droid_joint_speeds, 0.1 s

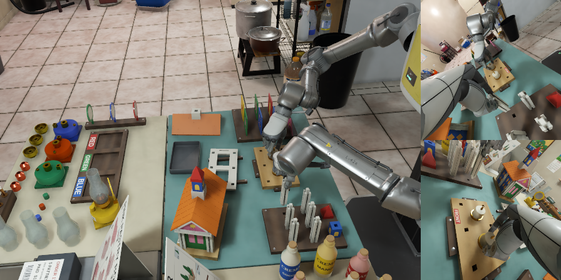R joints 39 37 -59 114 34 -64 31, 580 -45 47, 1 -1 -100, 71 71 0, 19, tips 15 26 134, 17 74 136, 7 49 68, -11 46 60. L joints 50 59 -46 106 100 -69 -43, 598 210 149, 0 0 -100, 0 100 0, 4, tips 16 -35 134, 17 -64 135, 7 -48 71, -11 -45 62. Torso joints 711. Base. Camera 843 1014 1008, -2 -77 -64, -100 6 -5

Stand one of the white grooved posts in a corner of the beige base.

[0.05, 0.04, 0.04, 0.12, 0.06, -0.10, 0.04, 0.74, -0.005, -0.033, 0.000, 0.000, 0.043, 0.000, 0.000, -0.005, 0.031, 0.000, -0.006, 0.025, 0.27, -0.31, -0.18, 0.07, -0.23, 0.06, 0.46, 1.00, 0.000, 0.009, 0.010, 0.000, 0.000, 0.000, 0.000, 0.000, 0.000, 0.000, 0.000, 0.000, -0.002, 0.000, 0.000, 0.00]
